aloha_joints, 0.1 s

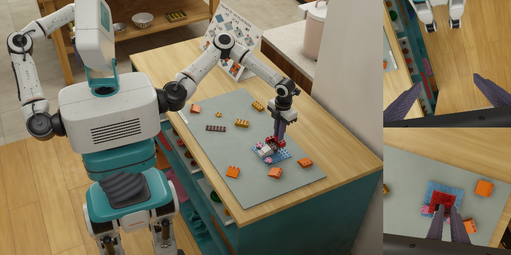R joints 115 52 88 97 77 71 -72, -20 -671 914, 0 -1 -100, -97 -25 0, 14. L joints 128 6 -100 72 -53 97 -116, 440 -6 1171, 0 0 -100, 0 100 0, 128. Torso joints 370. Base. Camera -1179 69 2165, 71 -22 -67, -32 -95 -3
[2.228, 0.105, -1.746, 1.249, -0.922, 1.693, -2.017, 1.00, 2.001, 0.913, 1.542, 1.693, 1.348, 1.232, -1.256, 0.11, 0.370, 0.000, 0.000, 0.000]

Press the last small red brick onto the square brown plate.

[2.228, 0.105, -1.745, 1.248, -0.922, 1.693, -2.017, 1.00, 1.994, 0.922, 1.561, 1.737, 1.359, 1.210, -1.206, 0.00, 0.370, 0.000, 0.000, 0.000]
